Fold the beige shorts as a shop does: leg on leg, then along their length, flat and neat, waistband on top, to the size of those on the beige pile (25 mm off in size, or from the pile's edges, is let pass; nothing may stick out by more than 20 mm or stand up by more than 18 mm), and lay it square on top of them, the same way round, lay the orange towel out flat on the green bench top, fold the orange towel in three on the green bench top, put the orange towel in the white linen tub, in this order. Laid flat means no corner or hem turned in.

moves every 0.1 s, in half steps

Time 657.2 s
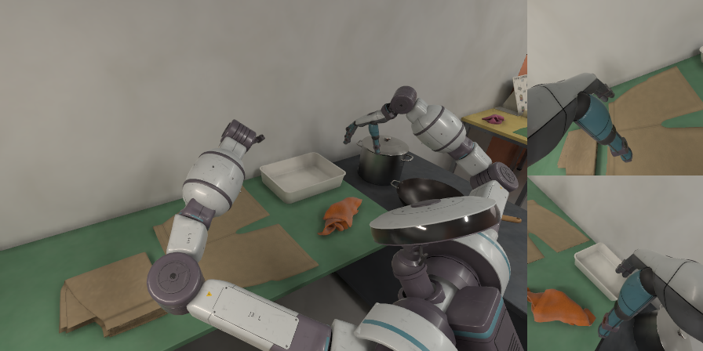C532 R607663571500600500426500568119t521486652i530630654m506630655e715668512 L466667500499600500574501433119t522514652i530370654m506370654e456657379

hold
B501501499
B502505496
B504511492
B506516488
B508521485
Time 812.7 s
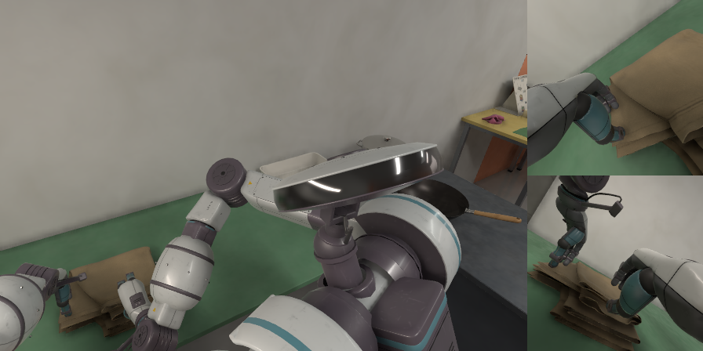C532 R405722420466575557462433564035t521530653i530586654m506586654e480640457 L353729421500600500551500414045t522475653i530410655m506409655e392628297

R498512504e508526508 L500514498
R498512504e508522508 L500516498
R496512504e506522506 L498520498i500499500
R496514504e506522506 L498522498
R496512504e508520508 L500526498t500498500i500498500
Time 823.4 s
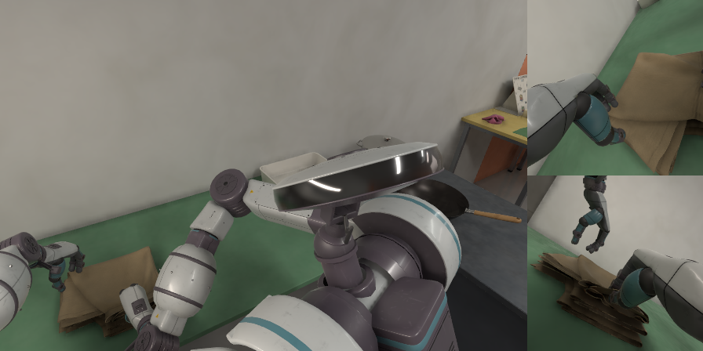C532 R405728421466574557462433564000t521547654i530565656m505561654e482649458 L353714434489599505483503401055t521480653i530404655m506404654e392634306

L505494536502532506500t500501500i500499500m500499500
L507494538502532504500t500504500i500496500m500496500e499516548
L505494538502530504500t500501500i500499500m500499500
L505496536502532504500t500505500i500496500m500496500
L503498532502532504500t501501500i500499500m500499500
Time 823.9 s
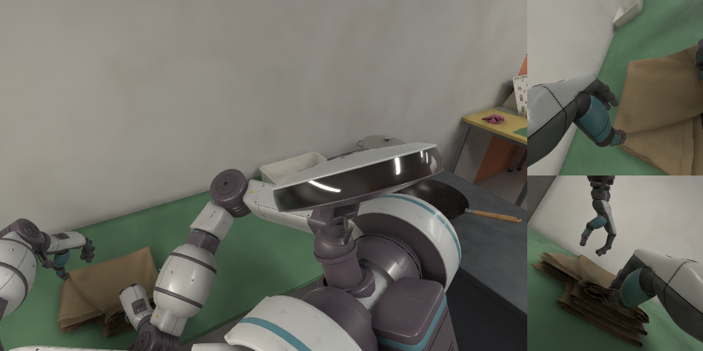C532 R405728421466574557462433564000t521547654i530565656m505561654e482649458 L355712444487599510455503411061t521483653i530401655m506401654e392639317

L504498528502532504500t501504500i500496500m500496500
L504498526502530504500t500501500i500499500m500499500
L502498524502530506500t500503500i500497500m500497500e507506544
L502500520502530506500e505504548
L502504516502526504500
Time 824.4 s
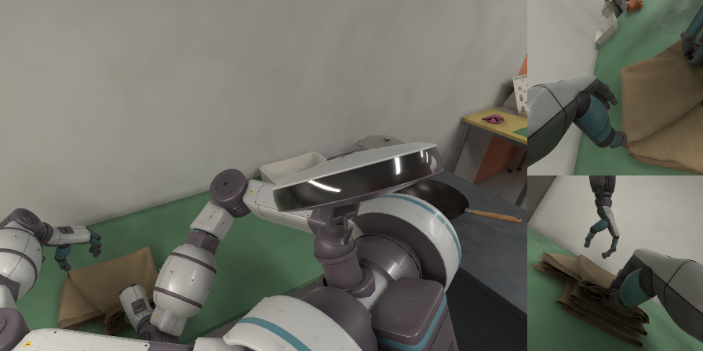C532 R405728421466574557462433564000t521547654i530565656m505561654e482649458 L355712451486598516432502427069t521486653i530397655m505397654e393643330

L500514512502522502500
L498522508502520502500
L498528508502518502500
L500528506502518502500
L500528504502518502500
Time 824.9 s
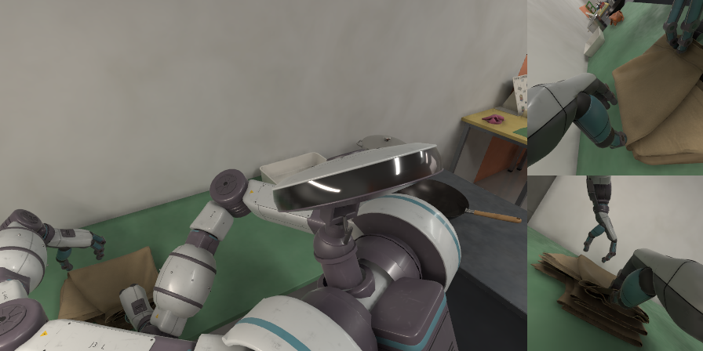C532 R405729421466574557462433564000t521547654i530565656m505561654e482649458 L355717454488597520419502441070t521487653i530397655m505397654e395648338

L500524502
L498518502
L500518500
L502520500
L500520500e502502504
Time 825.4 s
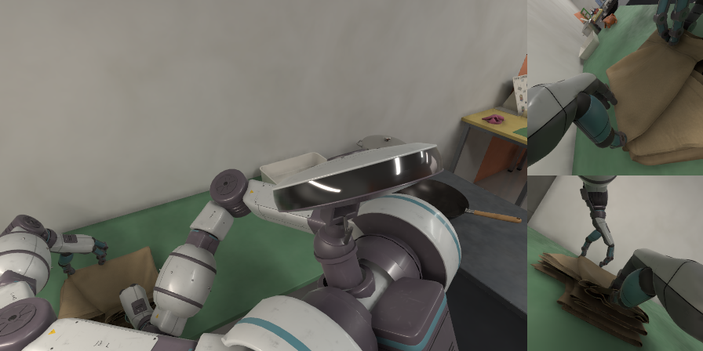C532 R405728421466574557462433564000t521547654i530565656m505561654e482649458 L355722454488597521417502445070t521487653i530397655m505397654e397652341

L500518500
L500514500
L500518498
L500516500
L500516500
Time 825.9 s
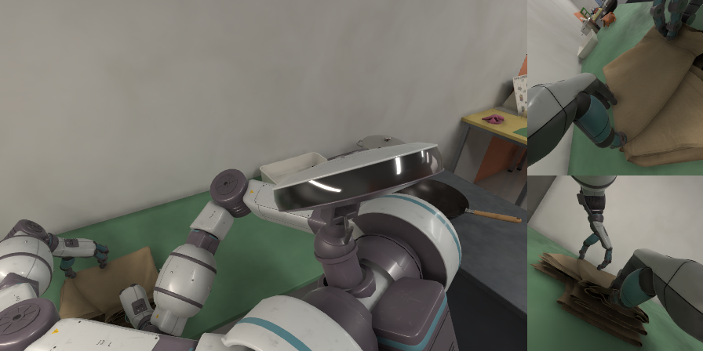C532 R405729421466574557462433564000t521547654i530565656m505561654e482649458 L355727454488597521417502445070t521487653i530397655m505397654e397653342

L500512500
L498512500
L498512500i500501500
hold
hold
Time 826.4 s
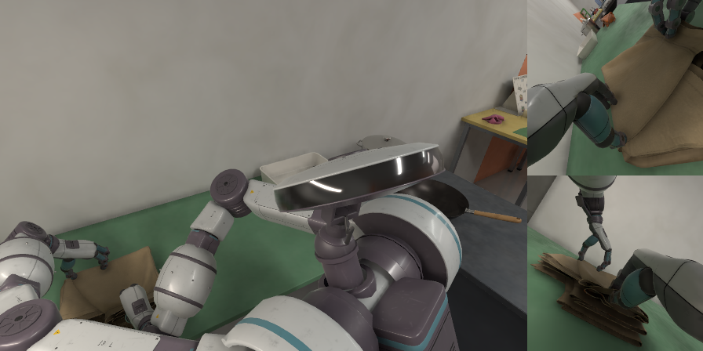C532 R405728421466574557462433564000t521547654i530565656m505561654e482649458 L356728454489597522417503445070t521487653i530396654m505397654e397654342

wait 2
L498510500498500502500
hold
Li499501500
Lt501501501
hold
L498508502
L498496502
L500484502i500502500
L502476504t500497499i500503500m500502500
